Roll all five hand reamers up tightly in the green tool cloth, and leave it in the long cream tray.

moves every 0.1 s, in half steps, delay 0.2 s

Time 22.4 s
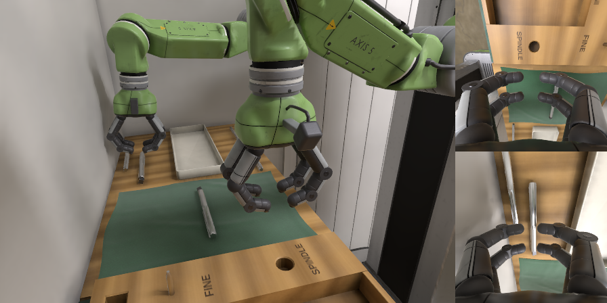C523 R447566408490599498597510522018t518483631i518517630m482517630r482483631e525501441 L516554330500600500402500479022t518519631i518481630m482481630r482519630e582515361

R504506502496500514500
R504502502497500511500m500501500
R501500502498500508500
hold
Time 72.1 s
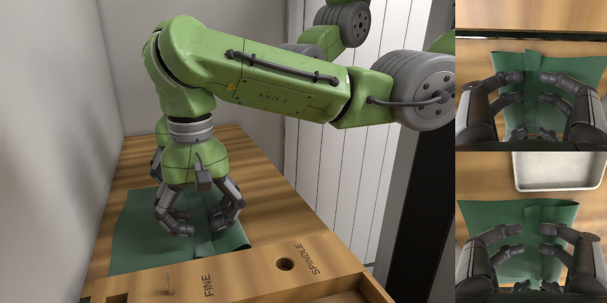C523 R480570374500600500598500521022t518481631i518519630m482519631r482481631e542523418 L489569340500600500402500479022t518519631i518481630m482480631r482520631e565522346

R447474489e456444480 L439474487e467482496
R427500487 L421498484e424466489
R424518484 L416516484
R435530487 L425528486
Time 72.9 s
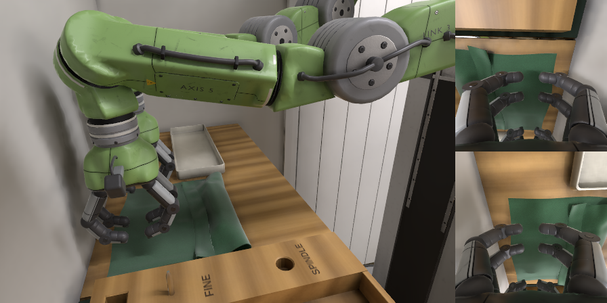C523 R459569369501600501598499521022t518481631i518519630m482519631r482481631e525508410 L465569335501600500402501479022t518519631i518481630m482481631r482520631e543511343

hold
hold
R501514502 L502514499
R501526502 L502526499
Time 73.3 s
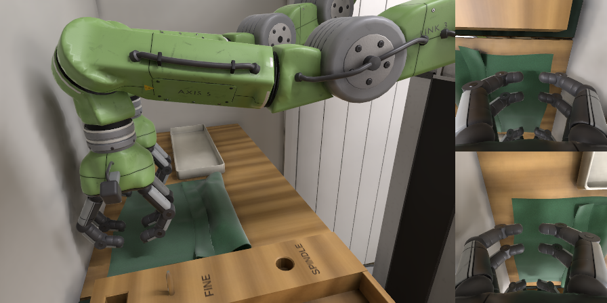C523 R458570369500600500598500521022t518481631i518519630m482519631r482481631e524507410 L464570335500600500402500479022t518519631i518481630m482481631r482520631e541510343

R501528502 L503528501
R501522502 L501524502
R501520502 L504520502
R504518502 L503516501
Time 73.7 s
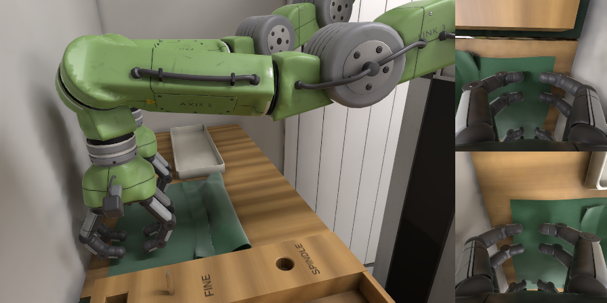C523 R457575369500600500598500521022t518481631i518519630m482519631r482481631e523508410 L464575335500600500402500479022t518519631i518481630m482481631r482520631e541512343

R503508501 L503510501
R504504502
Lt500501500
hold
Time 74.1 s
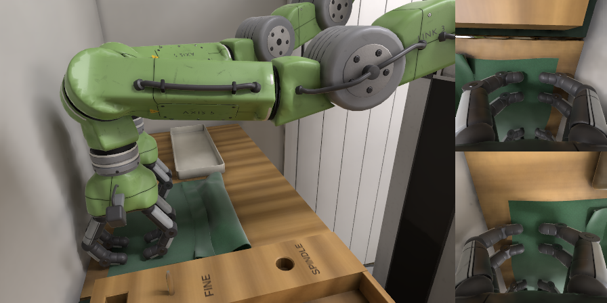C523 R457578369500600500598500521022t518481630i518519630m482519630r482481630e523508410 L464578335500600500402500479021t518518630i518481630m482481630r482519630e541513343

Rt500502500i500498500m500498500r500503500 Lt500498500i500502500m500502500r500497500
R506504503t500504500i500495500m500495500r500505500 L505502501t500496500i500505500m500505500r500495500
R509504504t500504500 L508502502
R511502503t500503501i500496501m500496501r500504501 L508502502t500497500i500504500m500504500r500495500
R511502503t500503501i500496501m500496501r500504501 L508502502t500497501i500504501m500505501r500496501
R509504504i500496500m500496500r500504500 L510502501i500504501r500496501
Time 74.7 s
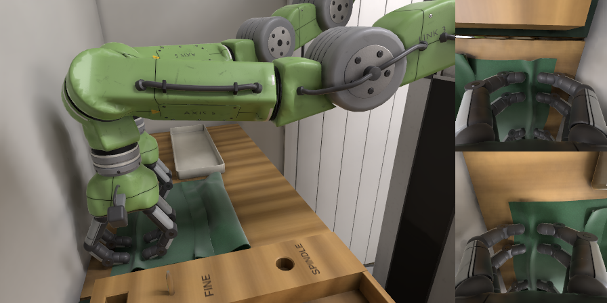C523 R457578369500600500598500521017t518484630i518517630m482517630r482484630e524509410 L465578335500600500402500479016t518516630i518484630m482484630r482516630e542513343

R509504504t500503500i500495500m500495500r500505500 L511502503t500497500i500504500m500505500r500495500
R512504505t500503500i500495500m500495500r500505500 L511504503t500497500i500505500m500505500r500495500
Rt500504500i500495500m500495500r500505500 L508504502499502498500t500496500i500505500m500505500r500495500
R506504503i500495500m500495500r500505500 Lm500505500r500495500
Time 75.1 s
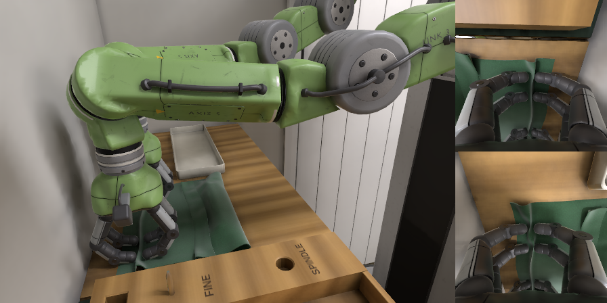C523 R459578370499600500598501521007t518488630i518511630m482511630r482489630e525510410 L466578335499600500402499479007t518512630i518489630m482489631r482511631e543514343

Rt500504500i500495500m500495500r500505500 L505502501t500496500i500505500m500505500r500495500
Rt500504500i500495500m500495500r500501500 Lt500496500i500505500m500505500r500499500
Rt500500499i500499499m500499499 Lt500495499i500506499m500501499
Rt500504497i500493496m500493496r500507496 Lt500497498i500505497m500505497r500494497
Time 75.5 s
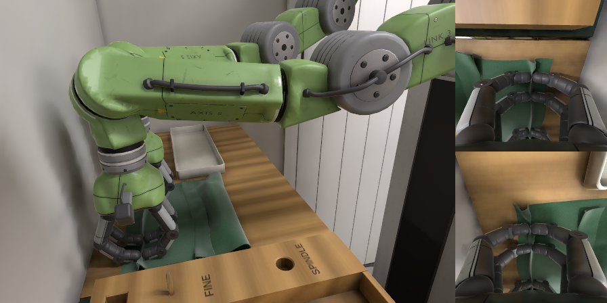C523 R460578370499600500598501521000t518491631i518507631m482508631r482492631e526511411 L467578336500600500402500480000t518509631i518492631m482492631r482508631e544515343

R504506502t500508495i500488492m500488492r500513492 L503506501t500493495i500511493m500510493r500488493
Rt500511494i500484490m500484490r500517490 Lt500490493i500515489m500516490r500483490
Lt500490493i500516489m500516489r500483489
R506498503r500515491 L505498501m500516490r500484490
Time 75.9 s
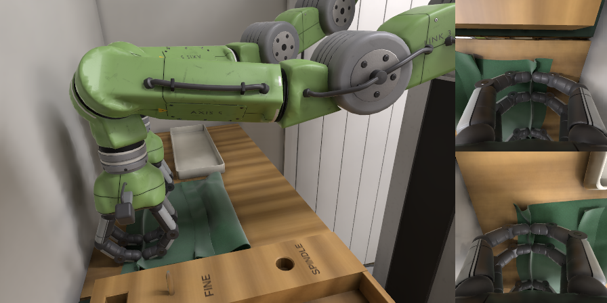C523 R460578370500600500598500521000t518491630i518506631m482507631r482493630e525511411 L467578336500600500402500480000t518508631i518493631m482493631r482508631e544515343

R512482505 L511482503
R516466504 L516464504
R522454506 L522452506
R533450509 L532450507
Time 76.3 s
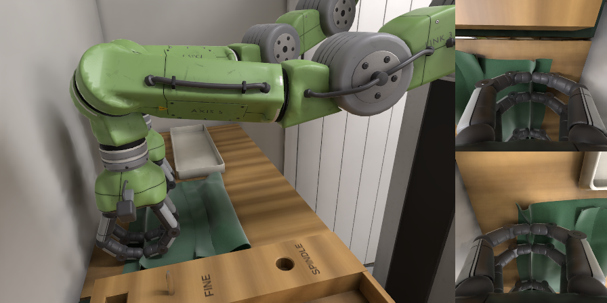C523 R461576370500600500598500521000t518492630i518506630m482507630r482493630e527512411 L468576336500600500402500480000t518508630i518494630m482493631r482507631e545515343

R547442512 L545444510
R559442514 L561442513
R572446516 L573444518
R582456517501500497500t500509494 L582456517
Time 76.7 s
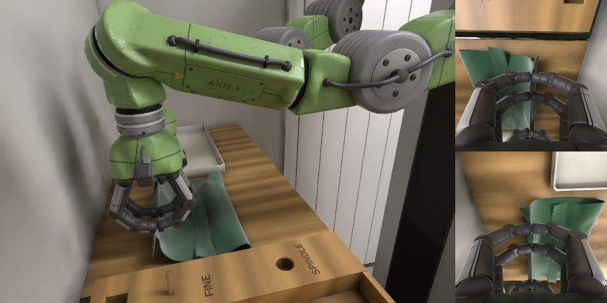C523 R467566371499600500598501521000t518492630i518506631m482507630r482493630e532513413 L474566337499600500402499480000t518508630i518494630m482493631r482507631e551515344

R587470519 L588470520
R590490519 L590488519501500497500
R586510520 L586510520
R579526516 L579528516
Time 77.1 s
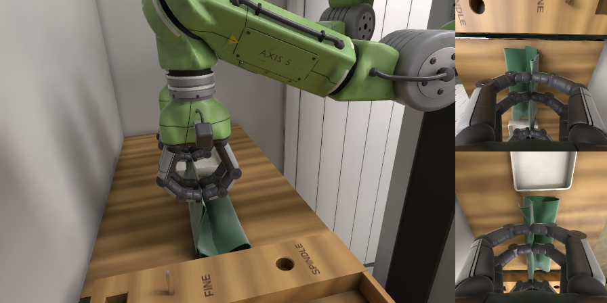C523 R485557375499600499598501520000t518492630i518506631m482507630r482493630e544516418 L493556341499600500402499480000t518508630i518494630m482493631r482507631e565515346

R569538515 L569538515
R558546512 L559544514
R545546510 L547546509
R537544508 L536544507
